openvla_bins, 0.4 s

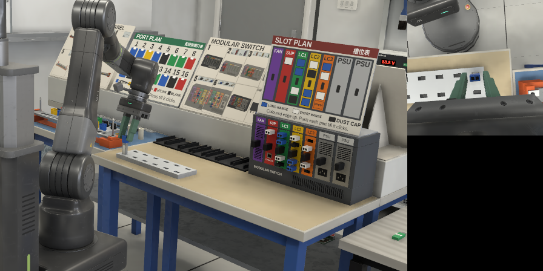R -253 3 2011, -29 96 -2, -74 -21 64, 30. Base. Camera 574, 7 -97 -24

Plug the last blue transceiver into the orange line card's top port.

128 129 128 127 128 128 1 128 128 128
